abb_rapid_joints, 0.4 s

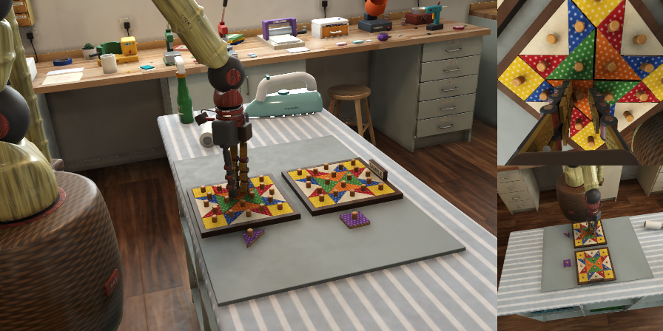R joints -33 8 40 101 -1 31 51, 429 257 45, 0 -1 -100, -30 -95 1, 23. Torso joints 247. Base. Camera 684 -797 597, -19 89 -42, 98 17 -7
MoveAbsJ [-32.9,7.7,40.3,101.2,-0.7,31.0,50.8], vmax, fine, tool0;
g_MoveTo 22.8;
Set_torso [247.1];
Set_base [0.0,0.0,0.0];

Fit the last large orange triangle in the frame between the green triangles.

MoveAbsJ [-33.0,2.9,37.5,103.3,-0.6,36.4,50.8], vmax, fine, tool0;
g_MoveTo 62.8;
